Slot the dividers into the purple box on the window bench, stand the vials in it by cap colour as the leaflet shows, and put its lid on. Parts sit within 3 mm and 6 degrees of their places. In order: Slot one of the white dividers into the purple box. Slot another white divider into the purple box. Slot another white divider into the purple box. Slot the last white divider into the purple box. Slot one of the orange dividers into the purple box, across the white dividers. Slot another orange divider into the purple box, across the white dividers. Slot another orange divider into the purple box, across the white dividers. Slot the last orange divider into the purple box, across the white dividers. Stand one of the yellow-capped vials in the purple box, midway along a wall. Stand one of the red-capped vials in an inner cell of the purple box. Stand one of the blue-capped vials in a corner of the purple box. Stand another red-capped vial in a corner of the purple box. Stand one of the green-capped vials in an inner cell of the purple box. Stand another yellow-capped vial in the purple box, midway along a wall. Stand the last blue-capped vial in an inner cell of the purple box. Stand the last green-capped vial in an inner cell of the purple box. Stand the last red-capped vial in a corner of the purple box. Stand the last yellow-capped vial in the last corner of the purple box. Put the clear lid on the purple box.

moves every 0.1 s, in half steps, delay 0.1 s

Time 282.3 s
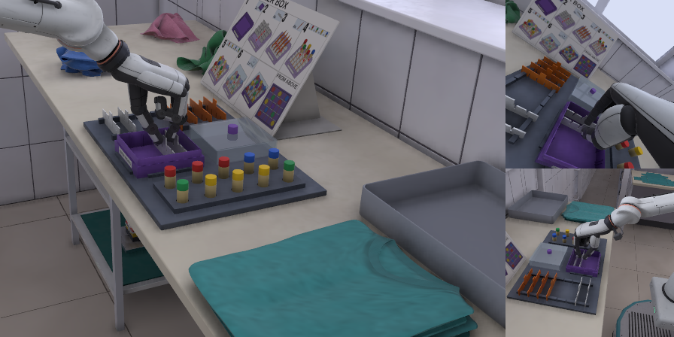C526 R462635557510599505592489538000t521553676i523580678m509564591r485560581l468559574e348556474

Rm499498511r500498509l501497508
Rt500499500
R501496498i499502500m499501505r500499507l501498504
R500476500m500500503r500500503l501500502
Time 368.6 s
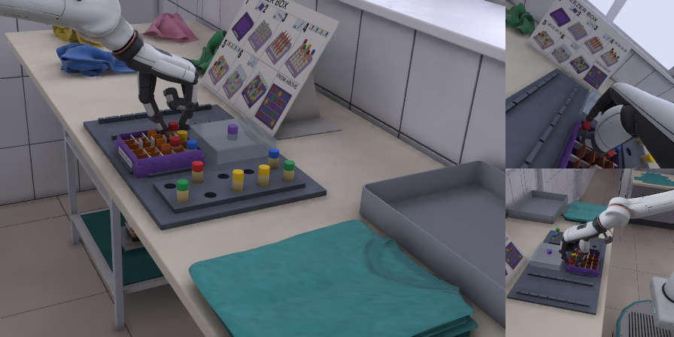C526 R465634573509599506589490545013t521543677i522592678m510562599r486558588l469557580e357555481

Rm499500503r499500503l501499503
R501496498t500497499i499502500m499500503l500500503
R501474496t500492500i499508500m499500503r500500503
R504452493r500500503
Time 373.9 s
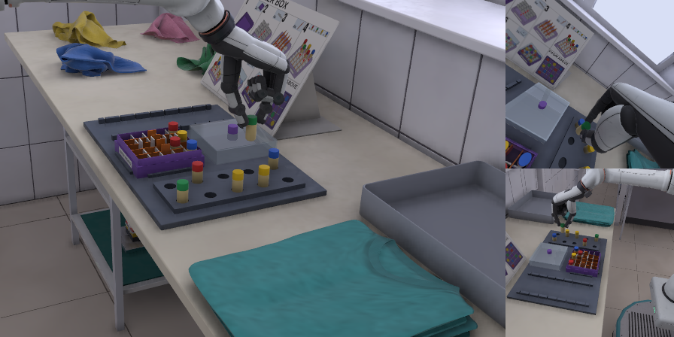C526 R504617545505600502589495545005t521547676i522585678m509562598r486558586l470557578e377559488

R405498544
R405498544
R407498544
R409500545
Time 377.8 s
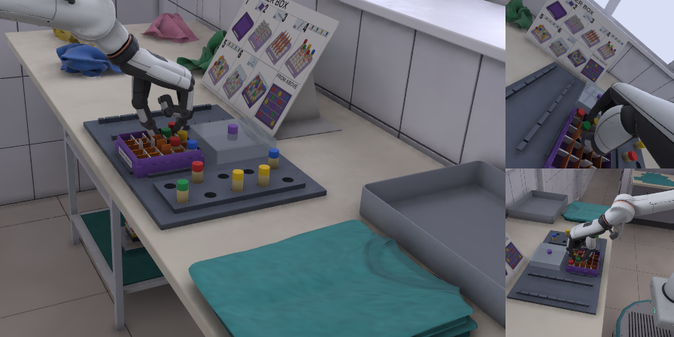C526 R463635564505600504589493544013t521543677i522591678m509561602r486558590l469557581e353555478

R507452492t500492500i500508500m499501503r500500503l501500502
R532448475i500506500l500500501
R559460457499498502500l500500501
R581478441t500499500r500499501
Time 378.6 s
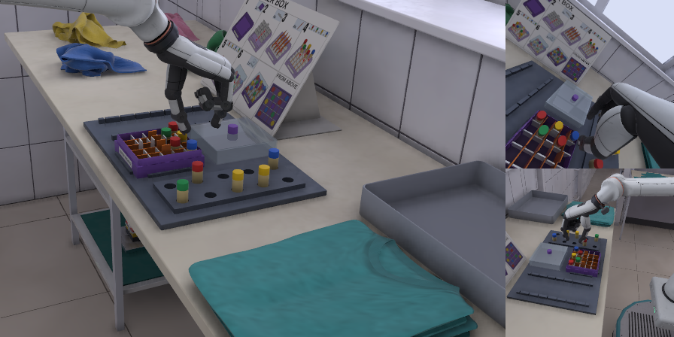C526 R486624547504600504589495545026t521534677i522599678m509562605r486557594l470556585e364556483

R588498433
R588500435
R585506438499500497500
R563522452
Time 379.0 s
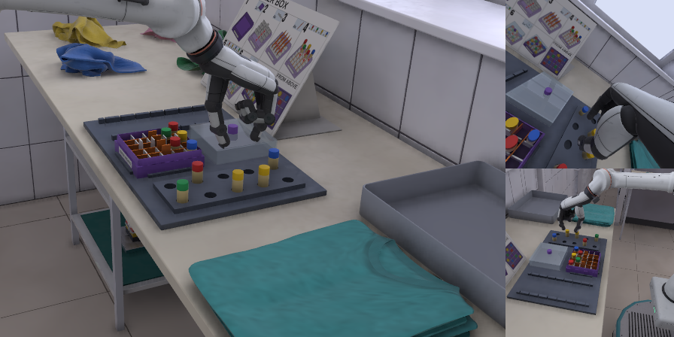C526 R506624533503600503589496546026t521534677i521599678m509562605r486557594l470556585e379559485

R538534469
R515524486499502497500
R503506497
hold
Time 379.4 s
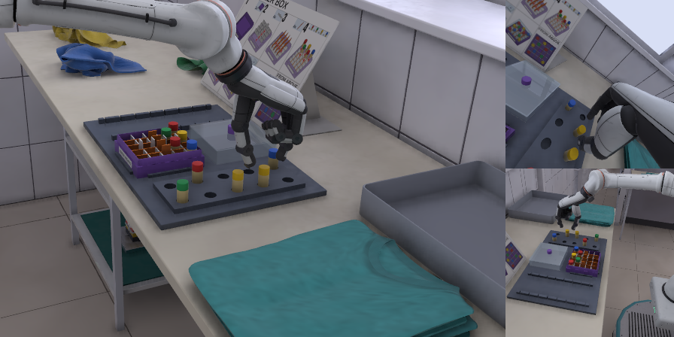C526 R513630527503600503589497546026t521534677i521599678m509562605r486557594l470556585e383560485

hold
hold
hold
hold
hold
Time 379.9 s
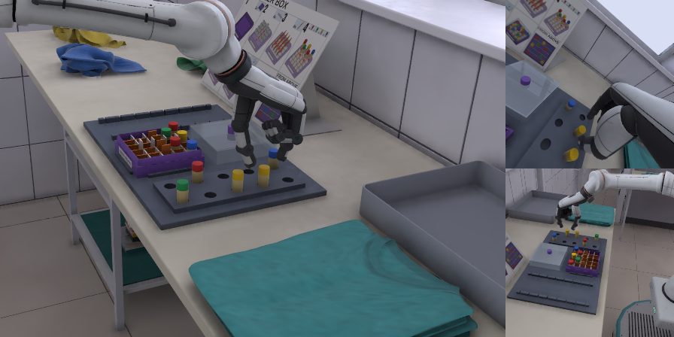C526 R513630527504600502589496545026t521534677i521599678m509562605r486557594l470556585e383560485

hold
R496508499t500505500i500494500
R496518499
R496522499t500505500i500494500
R498516499t500504500i500494500
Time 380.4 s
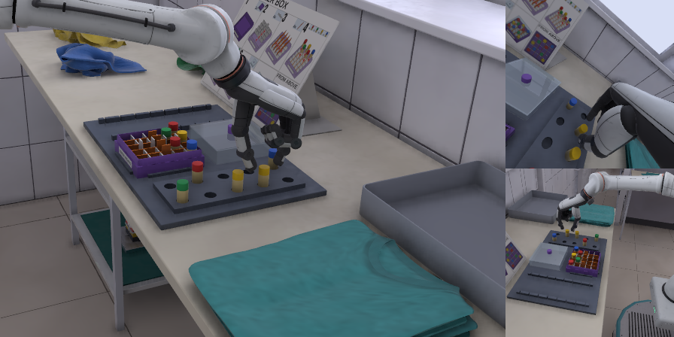C526 R513632527503600502589496545019t521538677i522594678m509562605r486557594l470556585e383560485

R498512499t500504500i500494500
R498508499t500504500i500494500
R498504499t500504500i501494500
R498502499t500504500i501494500
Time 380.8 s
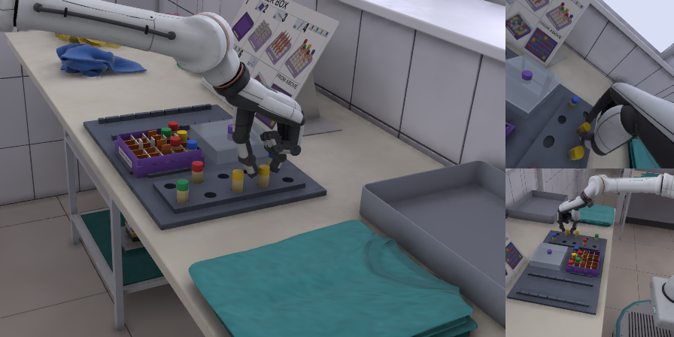C526 R513635527503600502589496545010t522543677i522586679m509562605r486557594l470556585e383560485

Rt500504500i501493500
Rt499500500i500498500
Rt500503499i500495498m500500498r500501498l501500498
Rt500504499m500500496r500500496l501500496
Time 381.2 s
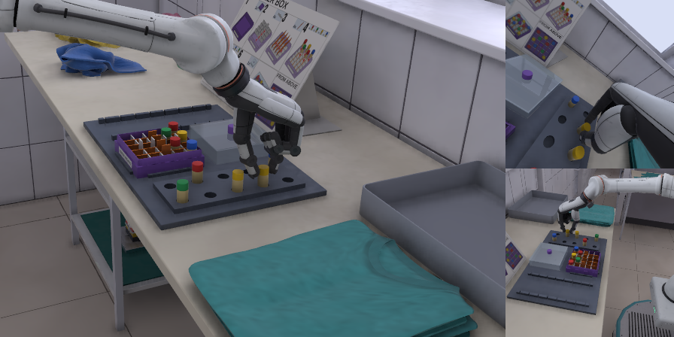C526 R513635527504600502589496545008t521544677i522583679m509562605r486557594l470556585e383560485

Rt501507499i501494499m500499495r500500496
Rt501506499i501495499m500500495r500500496l500500496
R499494497m500500496r499501497l500501497
R499478497m500500497r499501497
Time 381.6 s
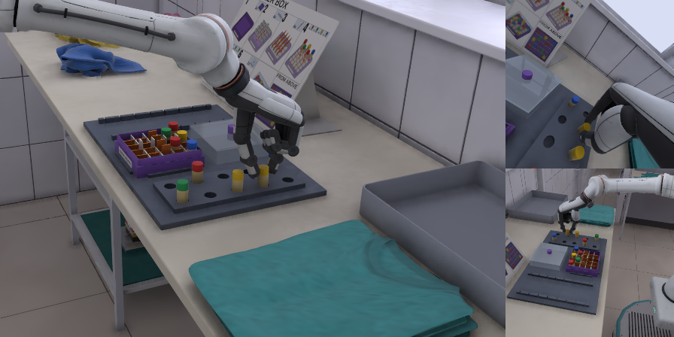C526 R513635527503600502589496545006t521545677i523583679m509562600r486557589l470556580e383560485

R498456499
R497434501
R490422505
R466434520
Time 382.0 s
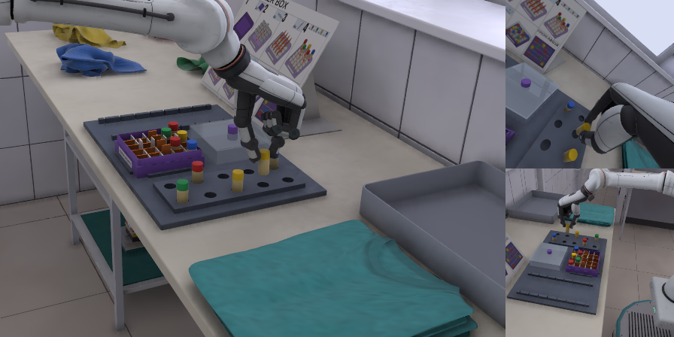C526 R513625528504600502589496545006t522545677i523583679m509562598r486558587l470557579e382560485

R440456539
R421480553
R413492557499498502500
R411498556
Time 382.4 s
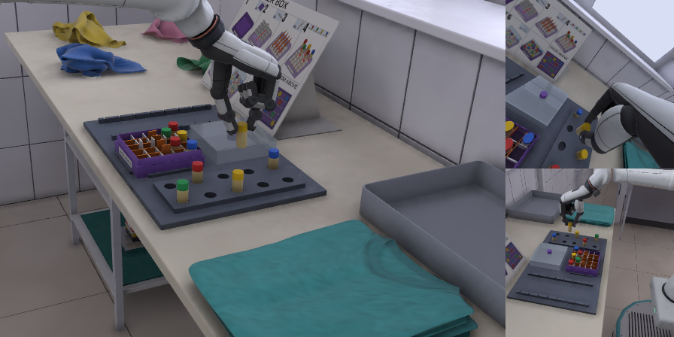C526 R500617537504600502589495545006t522545677i523583679m509562598r486558587l470557579e373557485

R412498559
R412498559500498500500
R410498558
R413498557
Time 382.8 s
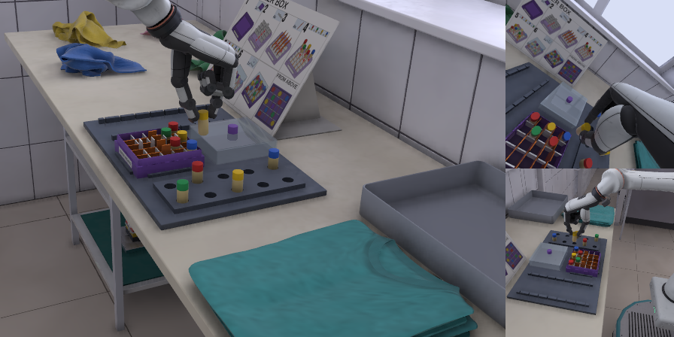C526 R478617551505600502589495546006t522545677i523583679m509562598r486558587l470557579e357555481

R413500557
R415500556501498504500
R419502552
R435514541
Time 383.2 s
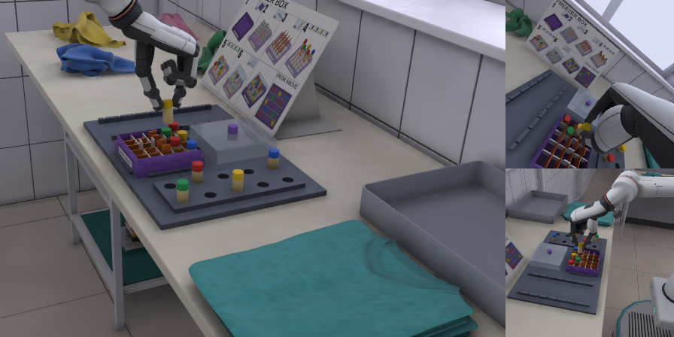C526 R460617563504600502588495547006t522545677i523583679m509562598r486558587l470557579e351556476

R457524527
R480518514
hold
R501498498
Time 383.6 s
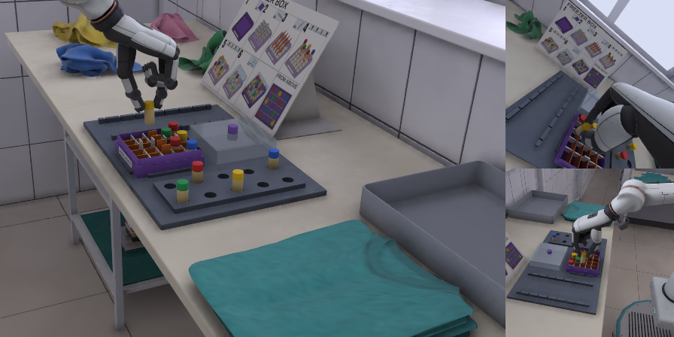C526 R454621568504600502588496547006t522545677i523583679m509562598r486558587l470557579e350556475

hold
hold
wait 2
R501500496
hold
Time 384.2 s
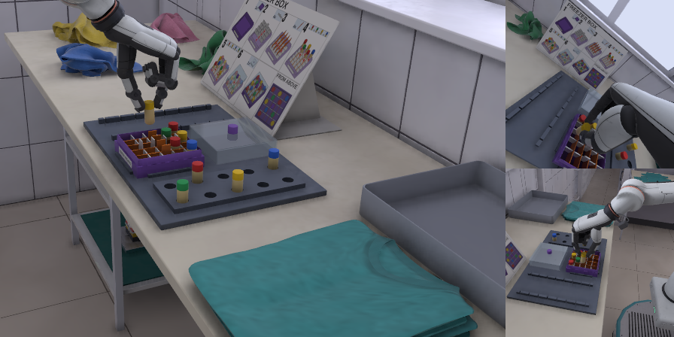C526 R454621567503600502588496547006t522545677i523583679m509562598r486558587l470557579e350556475

hold
hold
R502504501499498502500
R504510501498498506500
R503518499
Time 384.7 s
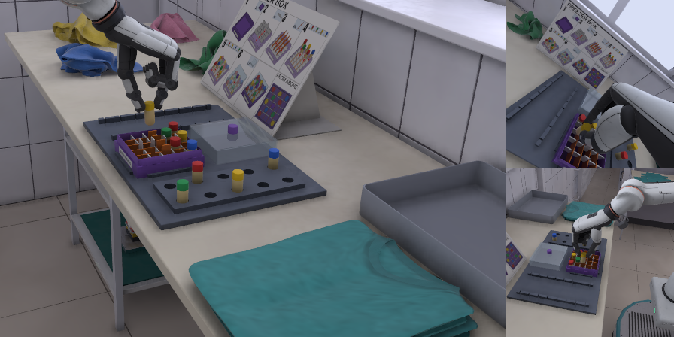C526 R454621567503600502588497548006t522545677i523583679m509562598r486558587l470557579e351556475

R501520498
R499522497
R499524497
R499526497
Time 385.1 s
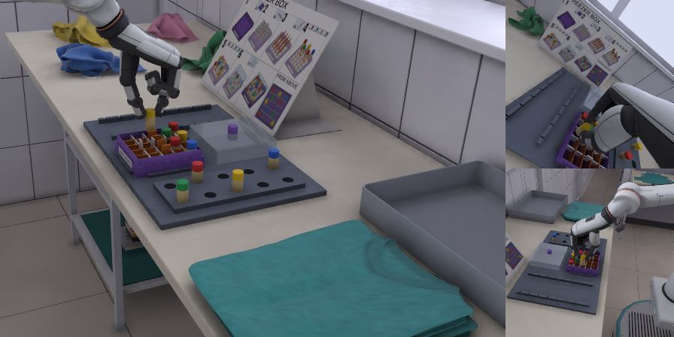C526 R455626567500600501588499548006t522545677i523583679m509562598r486558587l470557579e352556477

R501528498
R500526500
R498522499t500504499i500496499r500501499
R499514497t500501500i500499500
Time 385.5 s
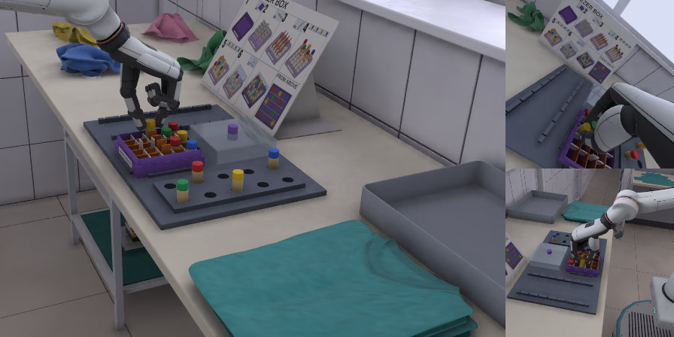C526 R455633567500600501588499548006t522545677i523583679m509562598r486558587l470557579e352555477

R501510498t500499500i500501500r500499500
Ri500501500r500499500
Rt500498500i500502500
Rt500497500i500503500
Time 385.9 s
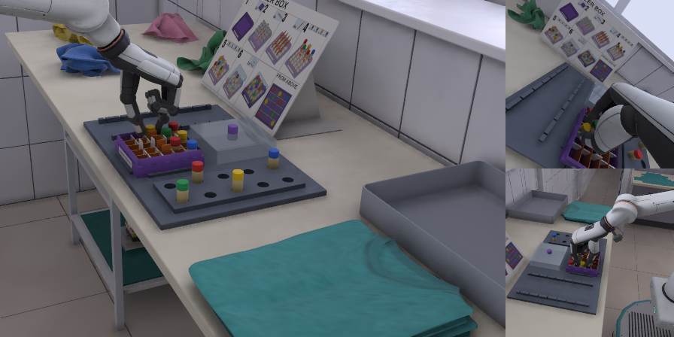C526 R455634567500600501588499548009t521543677i522584679m509562598r486557587l470557578e353555477

Rt500495500i499507500m500500501r500500501l500500501
Rt500497499i499506499m500500503r500500503l500500502
Rt500501499
R499494497m499500503r500500503l500500502
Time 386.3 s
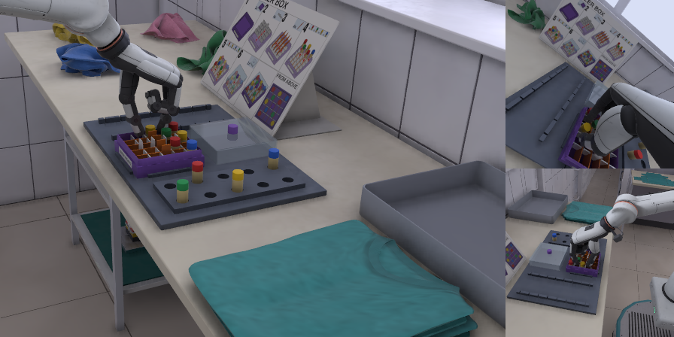C526 R455634567501600501588499548015t521539677i522589679m509562599r486557588l469557579e352555477

R499476497t500497500i499506500m499500503r500500503l500500502
R506456496t500493500i499509500m499500503r500500503l500500502
R531450489m500500503r500500503l501500502
R558458480i500504500m500500502
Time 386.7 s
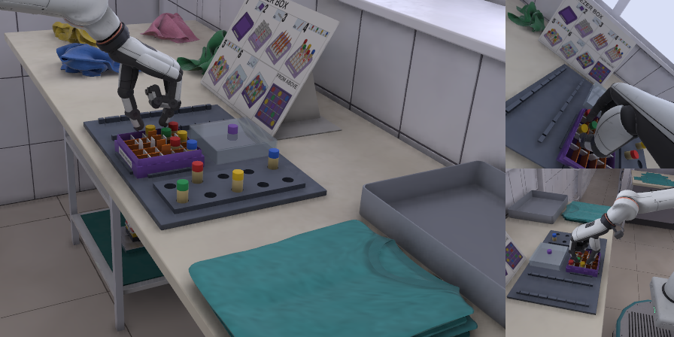C526 R456628567501600502588499548022t521536676i521597678m509562603r486557592l469557582e353555477

R581476473500502500500l501499501
R593492470m500500501l500499501
R598500468501500498500
R598500466501500496500
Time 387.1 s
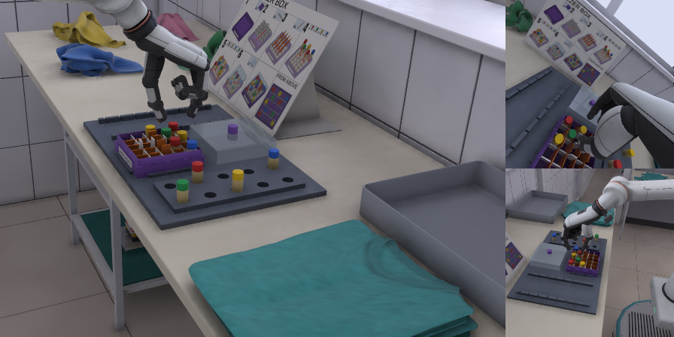C526 R474624561500600501588499547025t521534676i522599678m509562605r486557594l469556584e362556484

R598498466l501500501
R598498466
R598500468
R598500468502502494500
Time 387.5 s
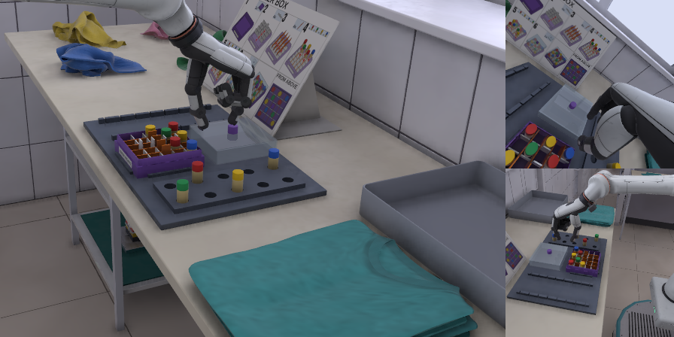C526 R495624554501600501588499548026t521534676i522599678m509562605r486557594l470555585e377559489

R596502467
R589504469
R565520478499500496500
R539532486
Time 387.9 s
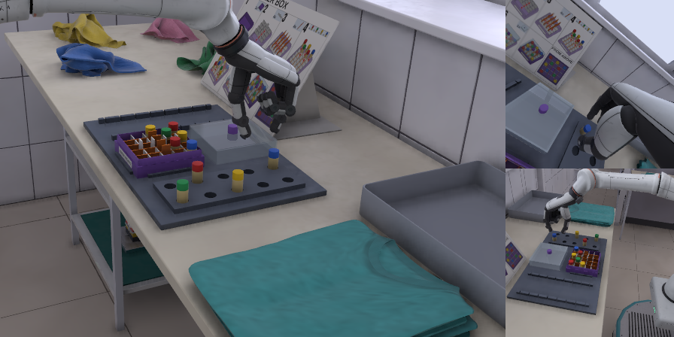C526 R513625549502600502588498547026t521534676i522599678m509562605r486557594l470555585e388563492

R515524494
hold
R497498501
hold
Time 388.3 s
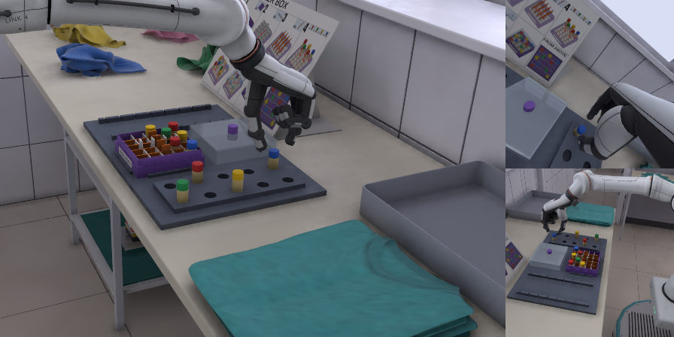C526 R519630547503600502588497547026t521534676i522599678m509562605r486557594l470556585e392565492

hold
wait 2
R496496499
hold
hold
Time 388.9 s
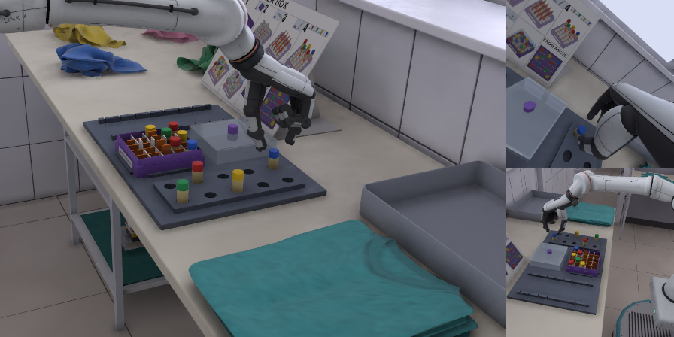C526 R518630547503600502588496547026t521534676i522599678m509562605r486557594l470555585e392564492

hold
R498510499t500502500i500497500
R498518499t500504500i500495500
R498520499
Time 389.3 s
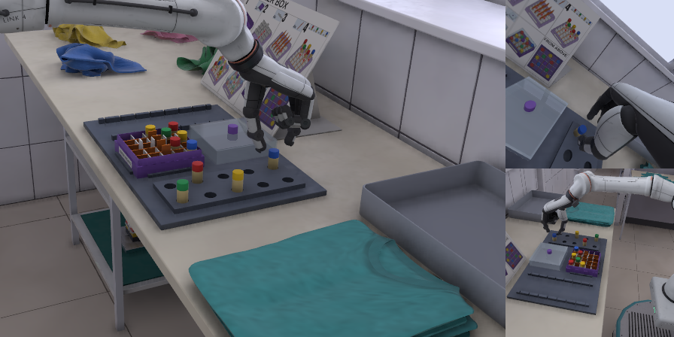C526 R518632547503600502588496547023t521536676i522597678m509562605r486557594l470555585e392564492

R499516497t500503501i500495500
R499512497t500503501i500495500
R498510499t500504500i500495500
Rt500506500i500495500
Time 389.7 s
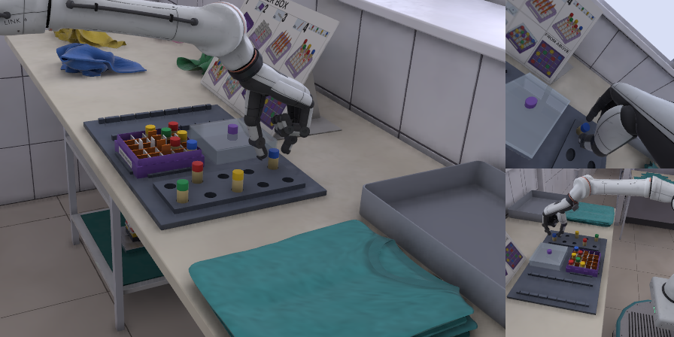C526 R518635547503600502588496547017t521539677i522592678m509562605r486557594l470555585e392565492

R498502499t500506500i500494500
Ri500494500
Rt500505500i500494500
Rt500506500i501494500
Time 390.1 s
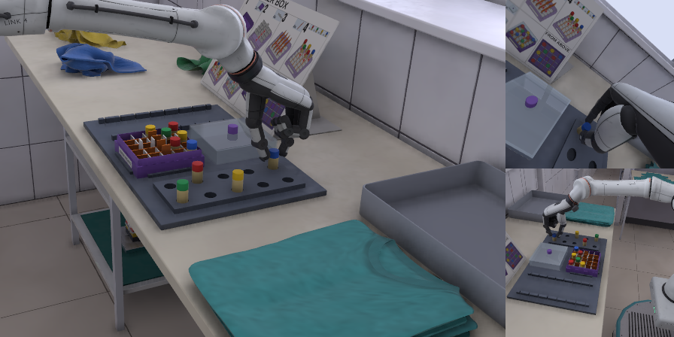C526 R518635547503600502588496547007t522545677i522585679m509562606r486557594l470556585e392565492

Rt500504499i501496499m500500499r500500499l500500499
Rt500504498i501496498m500500496r500501496l500501497
Rm500499495r500500496l500500496
R500496500m500500495r500500496l501500496
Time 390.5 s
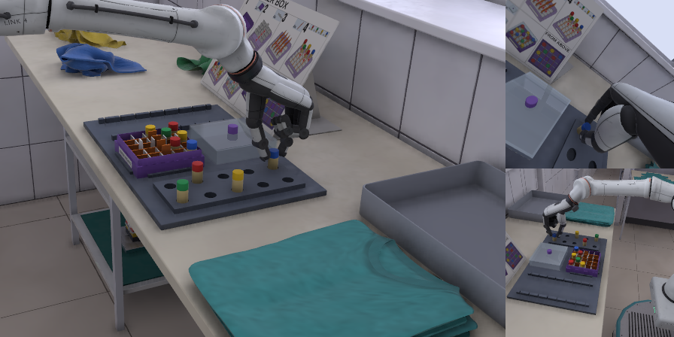C526 R518635547503600502588496547006t521546677i523584678m509562602r486558591l470556582e392565492

R498478499m500500496r500501496l500501497
R498458499
R499436497
R492424499
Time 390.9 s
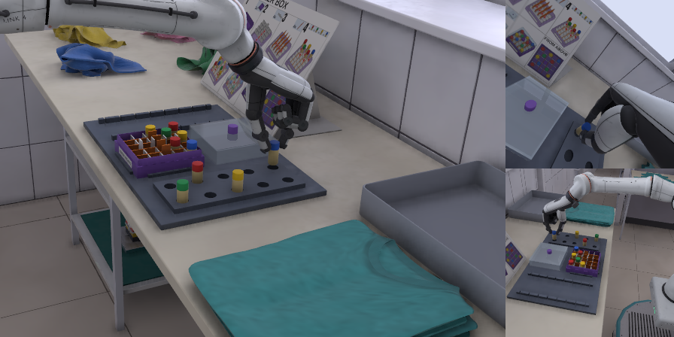C526 R518628547504600502588496547006t521546677i523584678m509562599r486558587l469557579e392564492

R465434505m500500498l501500499
R435452510
R413474515
R402490515
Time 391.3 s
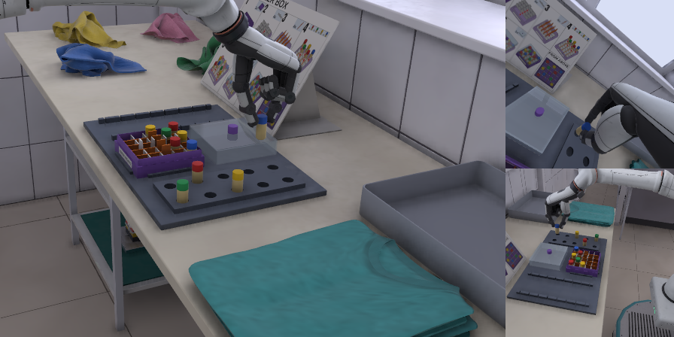C526 R507617549504600502588495547006t521546677i523584678m509562597r486558587l470557578e381560490

R397498516
R399500516
R399498518501498503500
R399500516
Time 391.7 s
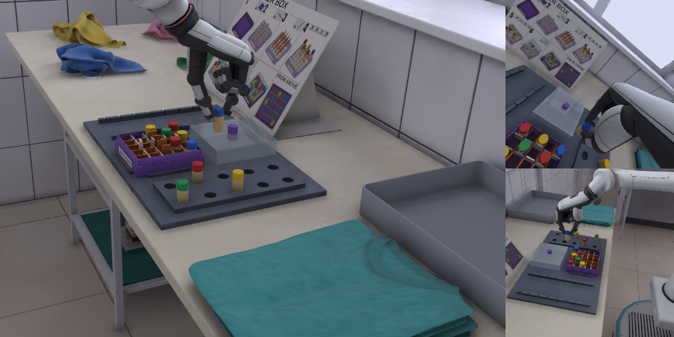C526 R487617553505600502588495547006t521546677i523584678m509562597r486558587l470557578e367557485

R400498514
R399500516
R399500516
R406502514
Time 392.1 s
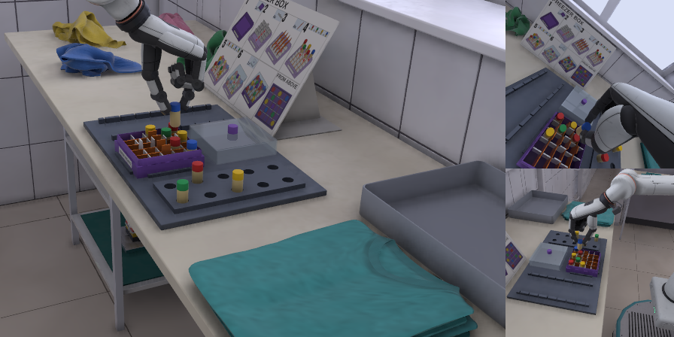C526 R466617556505600503588494547006t521546677i523584678m509562597r486558587l470557578e352555478

R427514511
R453524507
R478520503t502504499r499500499
R494506500
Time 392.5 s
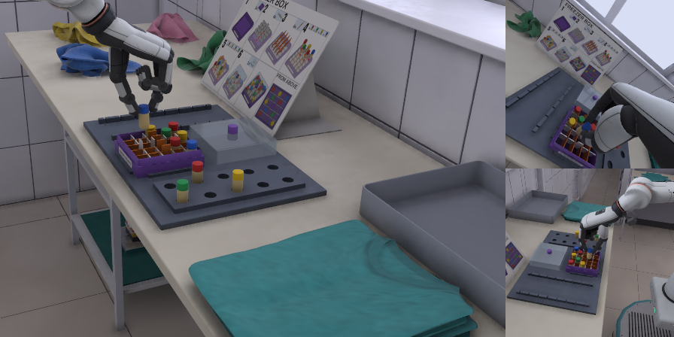C526 R452621559504600503588495548006t522546677i523584678m509562597r486558586l470557578e344557470

hold
hold
hold
hold
R501500498
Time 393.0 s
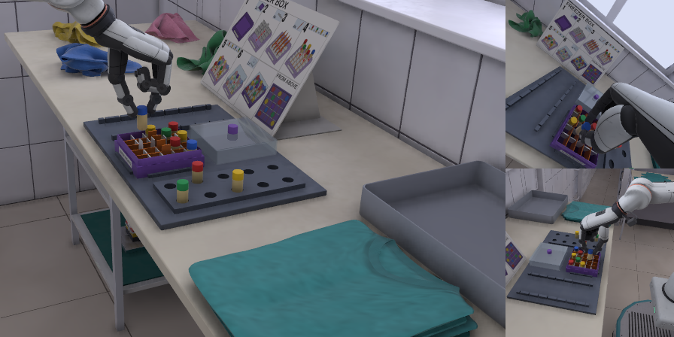C526 R452621559503600503588496548006t523546677i523584678m509562597r486558586l470557578e344557470

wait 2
Rt499504499
hold
R500500500
R500506500498502499500
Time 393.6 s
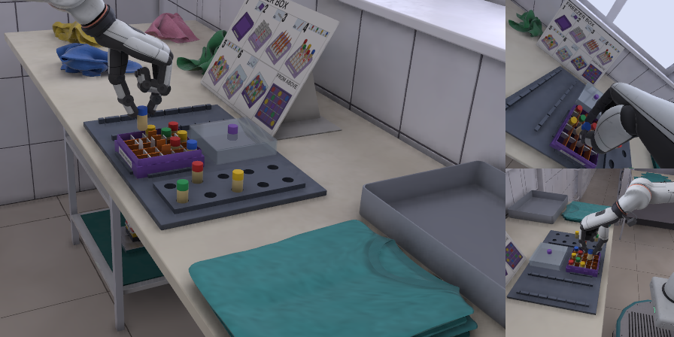C526 R452621559503600503588496548006t522546676i523584678m509562597r486558586l470557578e344557470

R498514499496502499500
R498518499
R501520498
R501522498
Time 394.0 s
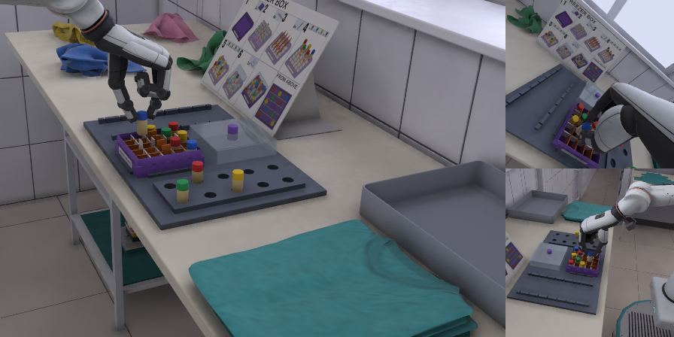C526 R452625559504600501588496547006t522546676i523584678m509562597r486558586l470557578e345556470

R501524498
R499526497
R501528498
R499528497
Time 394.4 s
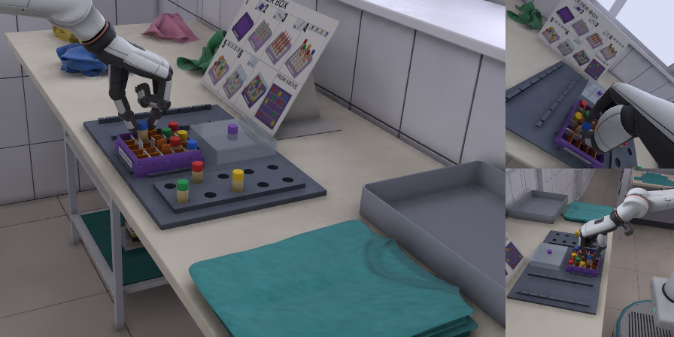C526 R452631559504600501588496547006t522546676i523584678m509562597r486558586l470557578e345556471

R500522500t500503499i500497499
R498514499t500501500i500499500
R501508498t500499500i500501500
R501504498t500499500i500502500
